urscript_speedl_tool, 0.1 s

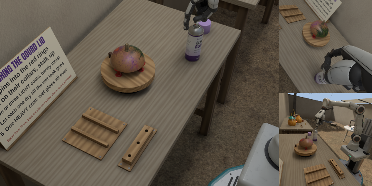R 267 879 1162, 26 96 -5, -95 27 17, 0, tips 46 111 134, 41 156 173, 8 57 91, -14 53 84, -31 53 77. Base. Camera 1920, 0 74 67, 100 0 0

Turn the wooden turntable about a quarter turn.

speedl(in_tool([0.204, 0.117, 0.054, 0.00, 0.00, 0.00]), a=5)
rq_move(255)
set_thumb([0.000, 0.000, 0.000])
set_index([0.000, 0.000, 0.000])
set_middle([0.000, 0.000, 0.000])
set_ring([0.000, 0.000, 0.000])
set_little([0.000, 0.000, 0.000])
set_base([0.000, 0.000, 0.00])
